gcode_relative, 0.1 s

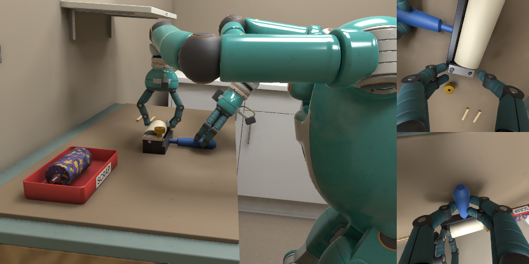R 397 93 35, 51 24 -82, -11 97 21, 18, tips 0 -19 145, 12 18 146, -12 14 144. L 529 44 57, 0 1 -100, 94 35 0, 55, tips 0 37 145, 12 -36 147, -12 -35 146. Base. Camera 254 934 309, 17 -94 -29, -98 -20 7

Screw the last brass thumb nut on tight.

T1 G91 G1 X0.0 Y0.0 Z0.0 A0.0 B0.0 C0.0 S3.1
T2 G91 G1 X0.0 Y0.0 Z7.0 A0.0 B0.0 C0.0 S54.5
